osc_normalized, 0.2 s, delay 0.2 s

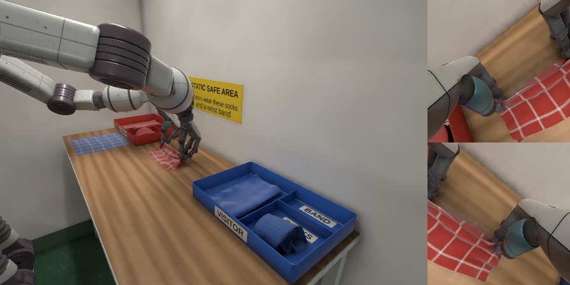R 729 -110 44, -42 -3 -91, 90 7 -42, 0, tips 21 48 154, 32 63 155, 6 59 154. L 730 83 46, -43 3 -90, -90 7 43, 0, tips 20 -47 154, 30 -62 155, 5 -60 154. Base. Camera 262 -967 477, 56 75 -36, 80 -59 1

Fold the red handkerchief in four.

[-0.005, 0.003, -0.006, 0.000, 0.000, 0.000, 1.00, 0.000, 0.000, 0.000, 0.000, 0.000, 0.000, 0.000, 0.000, 0.000, 0.000, 0.000, 0.000, 0.000, 0.000, 0.000, 1.00, 0.000, 0.000, 0.000, 0.000, 0.000, 0.000, 0.000, 0.000, 0.000, 0.000, 0.000, 0.000]
